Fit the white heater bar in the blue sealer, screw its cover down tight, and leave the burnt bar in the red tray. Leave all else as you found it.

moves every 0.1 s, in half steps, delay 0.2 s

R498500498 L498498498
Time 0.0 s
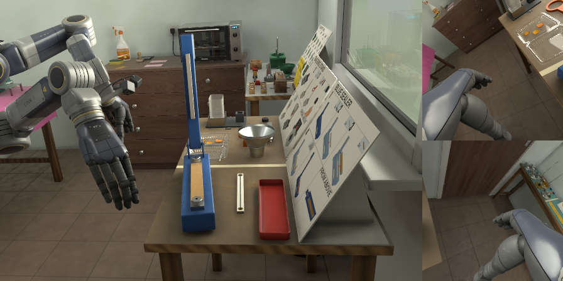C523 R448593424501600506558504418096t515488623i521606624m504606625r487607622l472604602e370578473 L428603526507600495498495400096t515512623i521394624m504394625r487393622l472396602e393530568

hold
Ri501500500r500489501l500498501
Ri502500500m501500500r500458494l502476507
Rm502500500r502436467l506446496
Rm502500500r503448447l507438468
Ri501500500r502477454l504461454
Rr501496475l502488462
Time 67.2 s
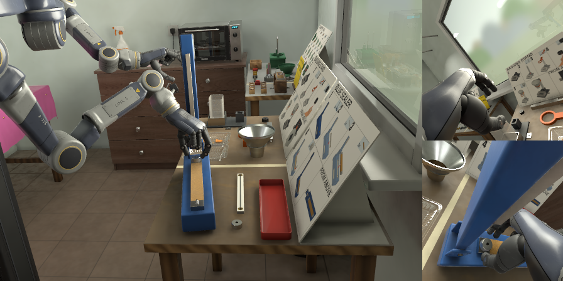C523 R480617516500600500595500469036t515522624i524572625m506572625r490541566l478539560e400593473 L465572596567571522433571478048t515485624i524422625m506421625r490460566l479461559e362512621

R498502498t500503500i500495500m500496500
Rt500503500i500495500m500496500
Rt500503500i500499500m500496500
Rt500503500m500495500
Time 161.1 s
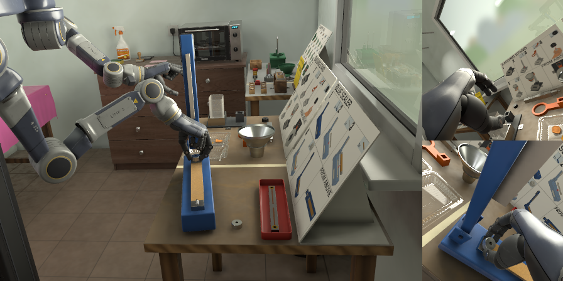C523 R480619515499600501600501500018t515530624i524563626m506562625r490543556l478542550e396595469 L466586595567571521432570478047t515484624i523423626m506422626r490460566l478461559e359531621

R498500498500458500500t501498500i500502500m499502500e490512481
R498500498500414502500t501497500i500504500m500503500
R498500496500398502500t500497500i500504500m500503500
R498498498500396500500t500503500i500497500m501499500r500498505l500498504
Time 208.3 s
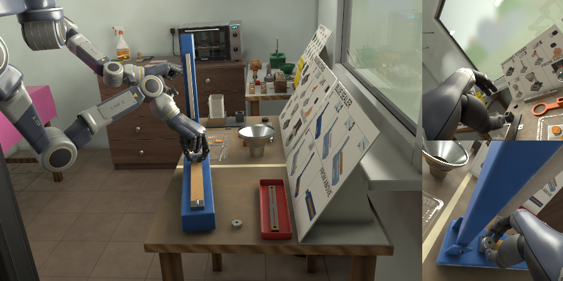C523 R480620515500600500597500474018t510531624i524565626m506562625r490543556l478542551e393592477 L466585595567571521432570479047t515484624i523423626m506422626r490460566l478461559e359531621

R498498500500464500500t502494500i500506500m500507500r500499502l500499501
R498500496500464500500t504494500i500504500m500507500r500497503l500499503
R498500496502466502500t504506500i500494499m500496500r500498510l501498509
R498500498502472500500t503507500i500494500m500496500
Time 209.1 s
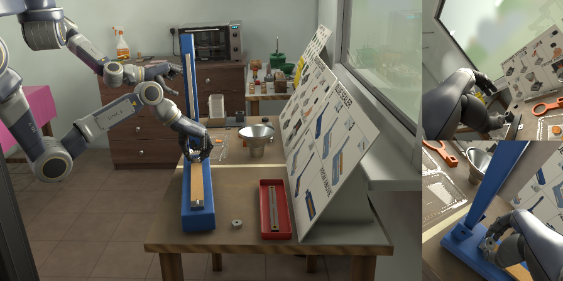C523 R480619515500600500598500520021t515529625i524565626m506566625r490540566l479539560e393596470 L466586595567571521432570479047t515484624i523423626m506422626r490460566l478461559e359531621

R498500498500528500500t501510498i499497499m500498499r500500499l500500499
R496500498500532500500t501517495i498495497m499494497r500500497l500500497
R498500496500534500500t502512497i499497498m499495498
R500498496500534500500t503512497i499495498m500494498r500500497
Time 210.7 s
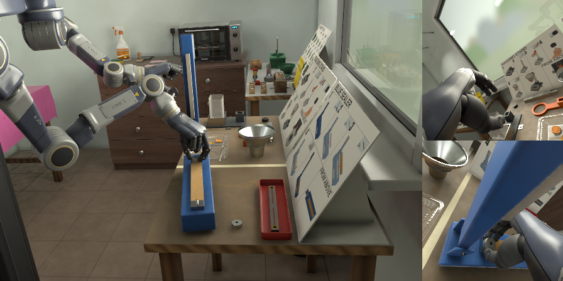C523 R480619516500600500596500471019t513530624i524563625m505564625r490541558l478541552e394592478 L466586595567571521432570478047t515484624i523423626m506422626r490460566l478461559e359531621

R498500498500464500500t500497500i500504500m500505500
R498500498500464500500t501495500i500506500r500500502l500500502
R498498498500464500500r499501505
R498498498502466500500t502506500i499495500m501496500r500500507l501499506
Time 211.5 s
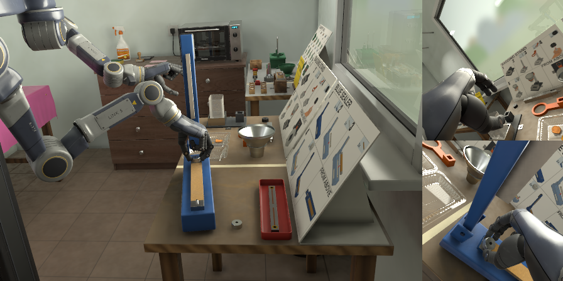C523 R480619515500600500598500517022t515529624i524565625m506566625r490540566l479539559e393596470 L466586595567571521432570479047t515484624i523423626m506422626r490460566l478461559e359531621

R498498498500514500500i500497500m500495500
R498500498502528500500t501506498i499498499m500499499
R498500498502532500500t502516496i499495498m500496498r500500498l500501498
R496500498500534500500t503523493i499491497m499492496r500500497l500500497
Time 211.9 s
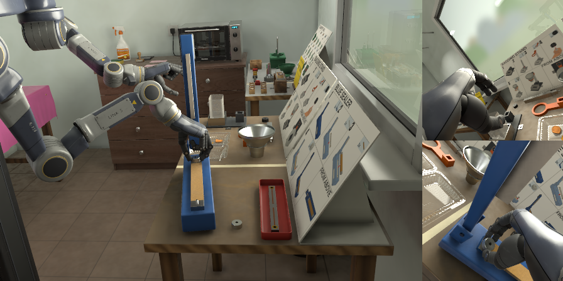C523 R480619516500600500599500513021t515527625i524563626m507564626r490540566l479539559e393596470 L467586596567571521432570478047t515484624i523423626m506422626r490460566l478461559e359531621

R498498498500534500500t503522493m499490496
R500498496500534500500t505521493i498489496m499489495r500500497l501500498
R500498496500534500500r500500497l501501498
R500498496500532500500t508521493i497490497l501501498
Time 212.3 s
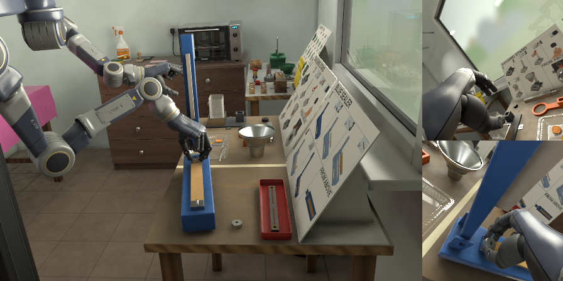C523 R480620516500600500599500487018t512531624i525562625m506565625r490540563l479539557e393594474 L466586596567571521432570478047t515484624i523423626m506422626r490460566l478461559e359531621

R498498496498520500500r500500497l500500498
R498498496r500500497l500500498
hold
Rt508521493i498489496m500490496r500501498l500501498
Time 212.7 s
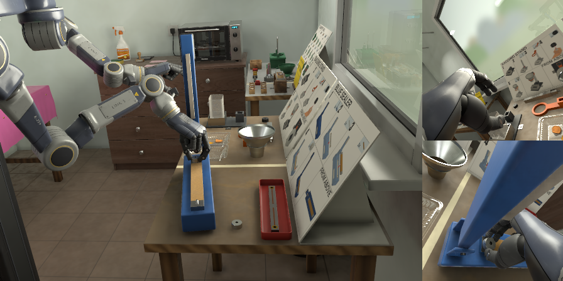C523 R480620516500600500595500469017t512531624i524563625m506564625r491540560l479540554e394592478 L466586596567571521432570478047t515484624i523423626m506422626r490460566l478461559e359531621

Rt506516495i498492497m500492497
Rt502506499i499497499m500497499r499500500l500500501
Rt500499500i500501500m500501500r500499501
Rt500498500i500502500m500502500
Rt500497500i500503500m500504500
Rt501496500i500504500m500504500
Rt502492500i500508500m500507500r500500503l500500502
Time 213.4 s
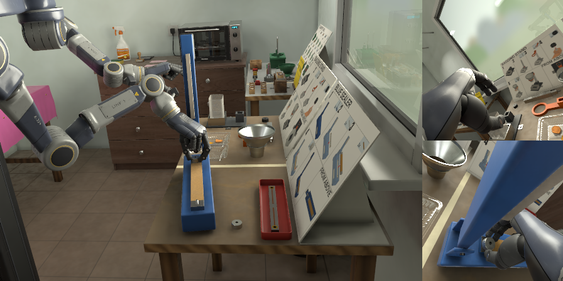C523 R480619515500600499595500469021t511529624i524564625m506565625r490540559l479540553e394592478 L466586595567571521432570479047t515484624i523423626m506422626r490460566l478461559e359531621

Rt503494500l500500503
Ri499504500r500500503l500500503
Rr500500502l500500503
Rr500500502
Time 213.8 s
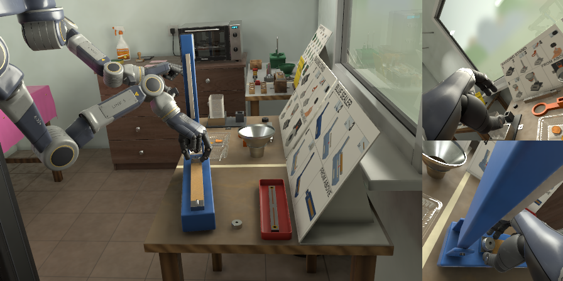C523 R480619515500600499595500469032t513523624i524570625m506571625r491539560l479540554e394592478 L466586595567571521432570479047t515484624i523423626m506422626r490460566l478461559e359531621

Rr500500502l500500502
R498496498t501500500
R498482498r499501502l501499501
R500462496
R503446488502494500500e505490516
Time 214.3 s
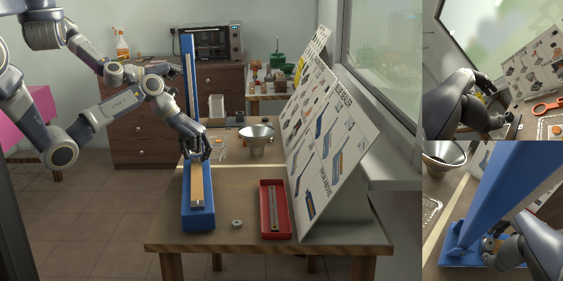C523 R480619515500600499595500469037t515521624i523573625m506573625r491539564l478540559e394592478 L466586595567571521432570478047t515484624i523423626m506422626r490460566l478461559e359531621

R508440475500486500500r500500501
R516460454500476500500
R524486437500468500500
R526500431500464500500
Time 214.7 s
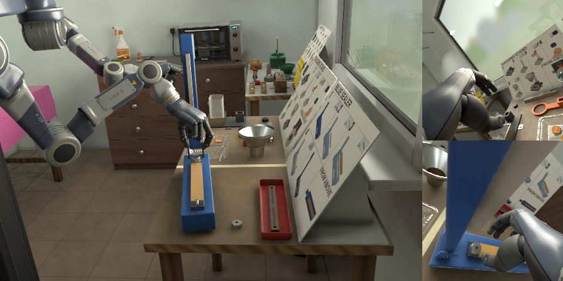C523 R482607512500600500597500476037t515521624i523573625m506573625r490540566l479539559e395590480 L466586596567571521432570478047t515484624i523423626m506422626r490460566l478461559e359531621

R526500431500462500500
R526500433500462500500
R526500433500464500500
R526498431502464500500
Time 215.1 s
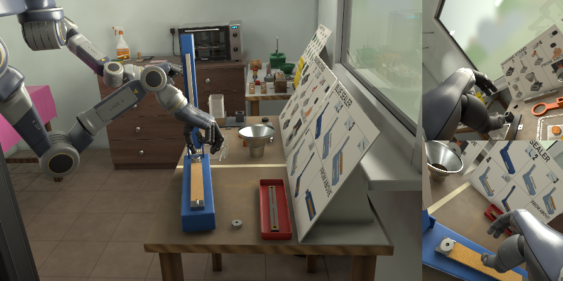C523 R488607497500600500600500504037t515521624i523573625m506573625r490540566l479539559e397594473 L467586595567571521432570479047t515484624i523423626m506422626r490460566l478461559e359531621

R524498432500462500500
R526500431500462500500
R526500433500462500500
R526498433500462498500
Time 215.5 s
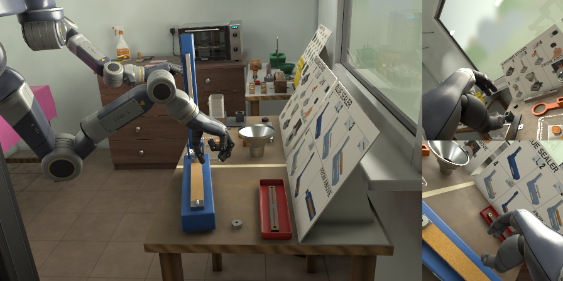C523 R494607482500600500595500532037t515521624i523573625m506573625r490540566l479539559e402594468 L466586595567571521432570479047t515484624i523423626m506422626r490460566l478461559e359531621

R526498433500462498500e551480487
R526498431500464500500e557476485
R524502434500464500500e558474477
R524516434500464500500
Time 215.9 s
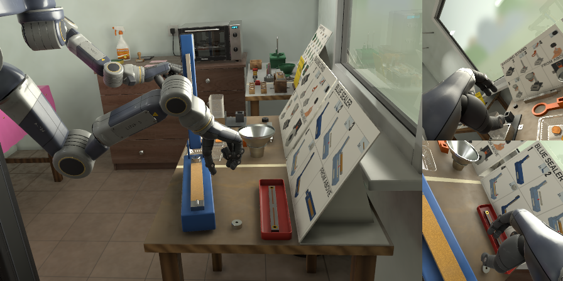C523 R499607469500600500583500556037t515521624i523573625m506573625r490540566l479539559e413591464 L466585595567571521432570479047t515484624i523423626m506422626r490460566l478461559e359531621

R524534437500466500500
R516562458500476500500
R506580479500488498500
R497570492
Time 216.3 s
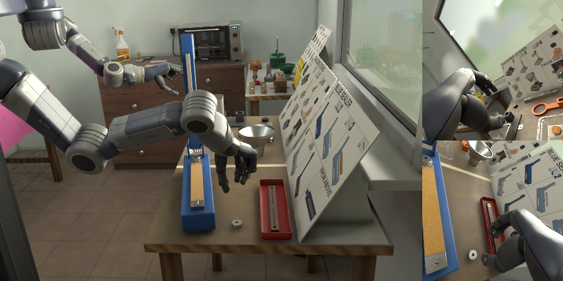C523 R506613454500600500563500577037t515521624i523573625m506573625r490540566l479539559e424586458 L466586595567571521432570479047t515484624i523423626m506422626r490460566l478461559e359531621

R498544498
R498522498
R498506498500500500500
hold
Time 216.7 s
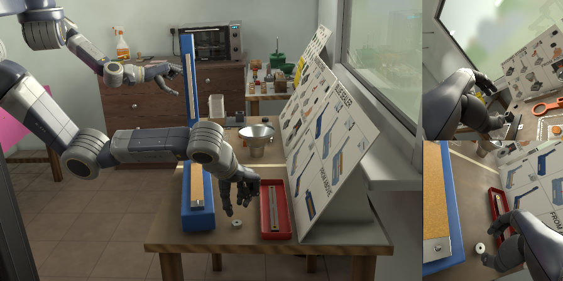C523 R506626453500600500561500579037t515521624i523573625m506573625r490540566l479539559e423588455 L466586595567571521432570478047t515484624i523423626m506422626r490460566l478461559e359531621

hold
R498512496
R496526496
R496530496
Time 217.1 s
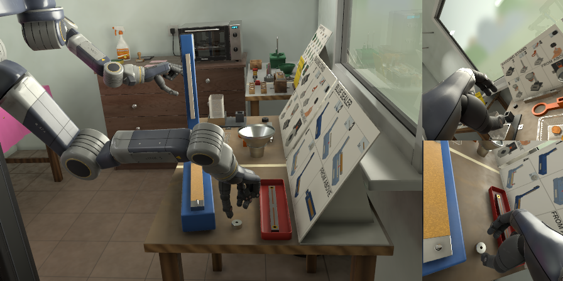C523 R506627453500600500561500580037t515521624i523573625m506573625r490540566l479539559e423588455 L466586595567571521432570479047t515484624i523423626m506422626r490460566l478461559e359531621

R498530498t500504500i500496500m500497500
R498526498t500505500i500495500m500496500
R498522498i500495500m500496500
R498512498t500504500i500495500m500496500
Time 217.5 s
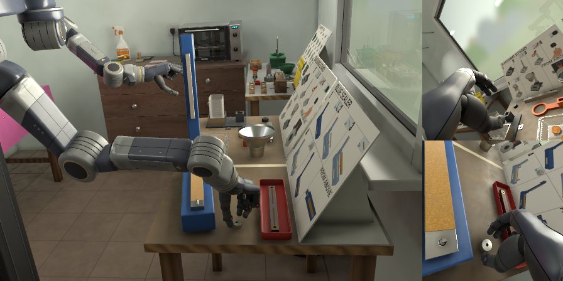C523 R506634452500600500561500580033t515523624i523571625m506571625r490540566l479539559e421589454 L466586595567571521432570479047t515484624i523423626m506422626r490460566l478461559e359531621

Rt500504500i500495500m500496500
Ri500495500m500496500
Rt500504500i500495500m500496500
Rt500499500i500499500m500496500
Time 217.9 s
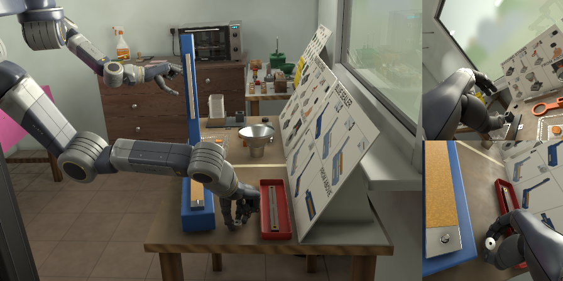C523 R506636452500600500561500579023t515528624i524565626m506566625r490540566l479539559e421589453 L466586595567571521432570479047t515484624i523423626m506422626r490460566l478461559e359531621

Rm500496500
Rt500503499i500497499m500500499
Rt500510498i499494499m500499499r500500498l500500499
R498498498t500509498i500495499m500500499r500500497l500500497
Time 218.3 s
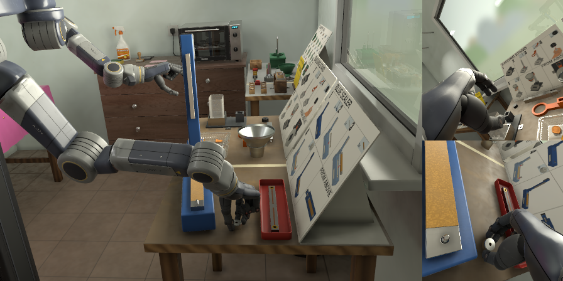C523 R506636452500600500561500579022t515526625i524563626m506563625r490540566l479539559e421589454 L466586595567571521432570478047t515484624i523423626m506422626r490460566l478461559e359531621

R498484500i499495499m500498500
R498468500t501509498i499494498m500497499r500500497
R500442498m500496499r500500497l501501498
R498420498t502510498l501501498e519486510
